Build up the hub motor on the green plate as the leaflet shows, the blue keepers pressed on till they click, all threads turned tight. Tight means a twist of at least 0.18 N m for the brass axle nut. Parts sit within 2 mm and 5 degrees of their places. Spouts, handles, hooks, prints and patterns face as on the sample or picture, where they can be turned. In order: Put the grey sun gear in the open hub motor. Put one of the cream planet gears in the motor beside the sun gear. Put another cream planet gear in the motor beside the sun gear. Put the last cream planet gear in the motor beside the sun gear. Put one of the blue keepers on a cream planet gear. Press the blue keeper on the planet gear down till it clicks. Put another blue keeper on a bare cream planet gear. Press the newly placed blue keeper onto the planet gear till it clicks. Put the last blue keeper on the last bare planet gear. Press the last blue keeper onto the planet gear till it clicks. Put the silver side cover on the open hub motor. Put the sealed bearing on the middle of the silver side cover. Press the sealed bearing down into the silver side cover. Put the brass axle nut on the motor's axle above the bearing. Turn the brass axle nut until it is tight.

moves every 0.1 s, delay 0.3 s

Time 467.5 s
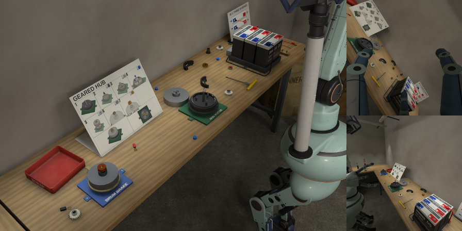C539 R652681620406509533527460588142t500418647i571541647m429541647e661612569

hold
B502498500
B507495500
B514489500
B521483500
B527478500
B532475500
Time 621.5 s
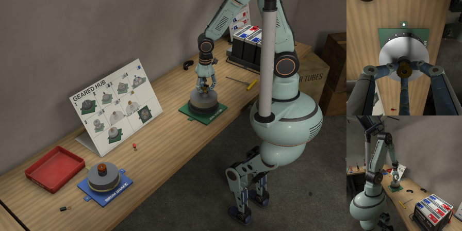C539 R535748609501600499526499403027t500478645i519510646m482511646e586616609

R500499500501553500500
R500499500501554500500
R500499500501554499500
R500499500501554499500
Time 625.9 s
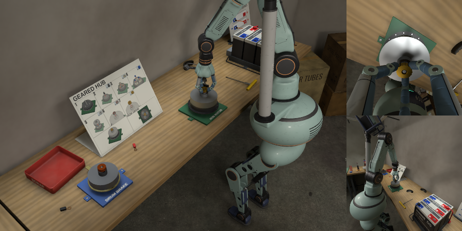C539 R535748609501600499566500575027t500479645i520508645m483513646e586616609

Ri471494485m519477484
Rt500516492i475494487m518480487
R500500500500500500500t500507497i489497496m508492496
Rt500499500i501500500m500501500
R500500500500500500500t500497500i502501500m498501500
R500500500t500496500i503503500m496502500
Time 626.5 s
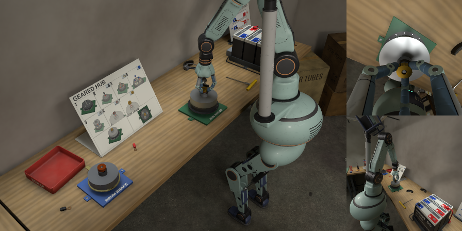C539 R535748609501600499564500577027t500479645i520508645m483512646e585616609

Rt500493500i505505500m492502500
Rt500494501i505506501m492502500
Ri503504501
Rm498500501
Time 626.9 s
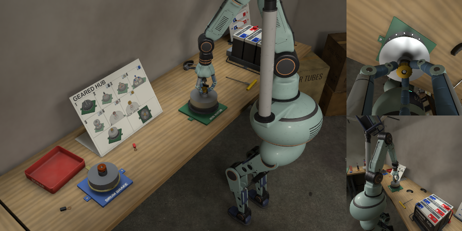C539 R535748609501600499564500577034t500475646i523510646m480515646e586616609

Ri500501500
R500501500m500499500
hold
hold
hold
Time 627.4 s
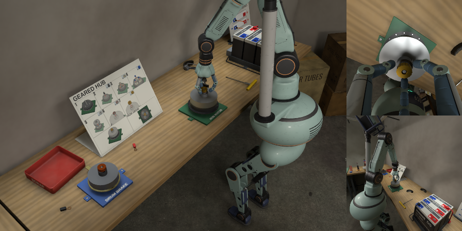C539 R535748609501600499564500577045t500470646i527515646m473516647e586616609

R500493500
R500485500
R500476500500500503500
R500470500501500506500
R501468500502500510500
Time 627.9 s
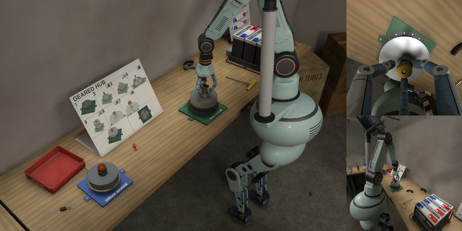C539 R535747609501600499564500577045t500470646i526515646m474515646e586616609

R502469500503500513500
R502473500502500512500
R501477499501500509500
R499482500501500506500
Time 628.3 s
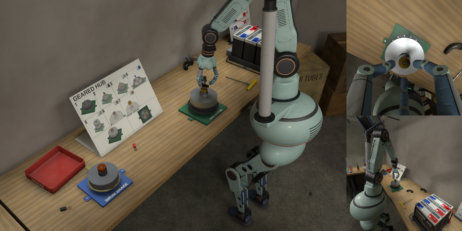C539 R535737609494600500564504577045t500470646i526515646m474515646e600611607

R500489500
R500495500
hold
hold
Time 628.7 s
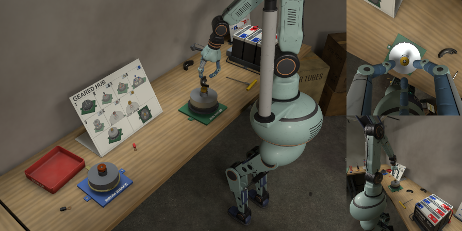C539 R535726609478597502563513577045t500470646i526515646m474515646e616608605

hold
hold
hold
hold
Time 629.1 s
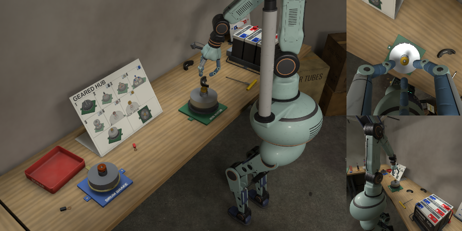C539 R535724609477597503562513577045t500470646i526515646m474515646e617608605

hold
hold
hold
hold
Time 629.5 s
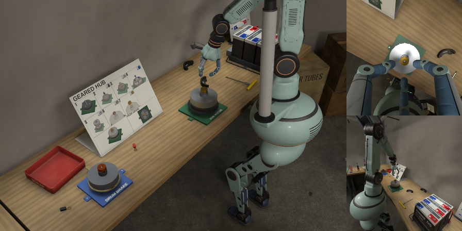C539 R535724609477597503562513577045t500470646i526515646m474515646e617608605

hold
hold
hold
hold
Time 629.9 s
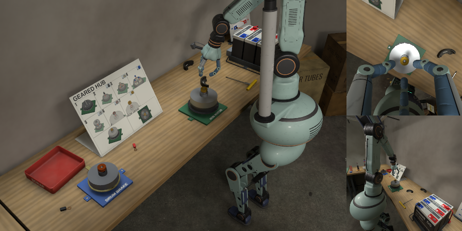C539 R535724609477597503562513577045t500470646i526515646m474515646e617608605

done
